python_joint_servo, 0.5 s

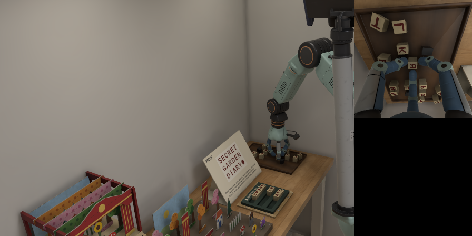R joints -2 42 99 0 32 -84, 500 22 28, 0 1 -100, 6 100 1, 28, tips 0 -22 146, 19 11 147, -19 11 147. Torso joints 287. Base. Camera -822 1017 943, 86 -33 -39, -40 -91 -10
arm.servo_j([-0.039, 0.726, 1.728, 0.002, 0.565, -1.469])
arm.gripper.move(0.028)
arm.move_thumb(0.000, -0.022, 0.146)
arm.move_index(0.019, 0.011, 0.147)
arm.move_middle(-0.019, 0.011, 0.147)
torso.move(0.287)
base.move(0.000, 0.000, 0.000)

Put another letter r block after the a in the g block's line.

arm.gripper.move(0.019)
arm.move_thumb(0.000, -0.017, 0.146)
arm.move_index(0.015, 0.009, 0.146)
arm.move_middle(-0.013, 0.007, 0.146)
